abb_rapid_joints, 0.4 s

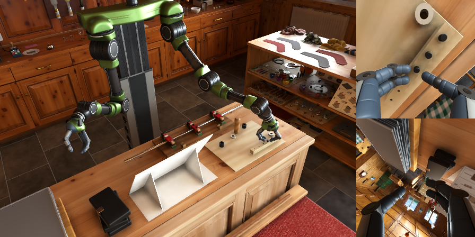R joints 50 -10 136 1 -38 -145, 434 -556 1146, 77 -32 -55, -9 80 -60, 41, tips 0 -30 145, 12 29 147, -12 29 147. L joints 13 41 49 -14 -52 -158, 744 395 910, -1 0 -100, 86 51 0, 20, tips 0 19 130, 12 -18 130, -12 -18 130. Torso joints 690. Base. Camera 1503 -664 1967, -69 43 -58, 56 83 -6
T_ROB_R: MoveAbsJ [50.0,-10.3,136.4,0.8,-38.1,-144.7], vmax, fine, tool0;
T_ROB_R: g_MoveTo 41.4;
T_ROB_R: Set_thumb [0.0,-29.8,145.4];
T_ROB_R: Set_index [11.5,28.7,146.5];
T_ROB_R: Set_middle [-11.5,28.6,146.6];
T_ROB_L: MoveAbsJ [12.9,41.1,48.8,-14.2,-52.2,-157.7], vmax, fine, tool0;
T_ROB_L: g_MoveTo 20.2;
T_ROB_L: Set_thumb [0.0,19.5,129.6];
T_ROB_L: Set_index [11.5,-17.6,130.5];
T_ROB_L: Set_middle [-11.5,-18.0,130.4];
Set_torso [689.9];
Set_base [0.0,0.0,0.0];

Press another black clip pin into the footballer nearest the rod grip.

T_ROB_R: Set_thumb [0.0,-30.2,145.9];
T_ROB_R: Set_index [11.5,28.5,147.0];
T_ROB_R: Set_middle [-11.5,28.4,147.1];
T_ROB_L: MoveAbsJ [12.9,41.3,47.6,-14.4,-51.1,-157.4], vmax, fine, tool0;
T_ROB_L: g_MoveTo 20.3;
T_ROB_L: Set_index [11.5,-17.7,130.4];
T_ROB_L: Set_middle [-11.5,-17.6,130.6];
Set_base [0.0,-0.2,0.0];
